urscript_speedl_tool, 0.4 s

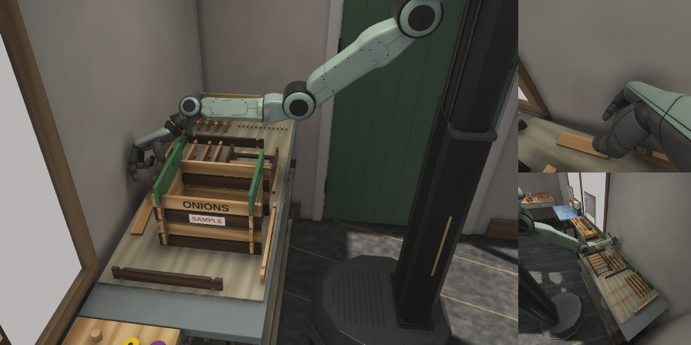R -364 826 1134, -9 76 -64, -99 -4 9, 23, tips 19 27 149, 20 85 150, 8 53 89, -13 49 79. Base. Camera 948, 0 58 81, 100 1 0

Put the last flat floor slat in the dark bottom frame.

speedl(in_tool([-0.054, -0.003, 0.063, 0.00, 0.00, 0.00]), a=5)
rq_move(204)
set_thumb([0.000, 0.000, 0.000])
set_index([0.000, 0.000, 0.000])
set_middle([0.000, 0.000, 0.000])
set_ring([0.000, 0.000, 0.000])
set_base([0.000, 0.000, 0.000])
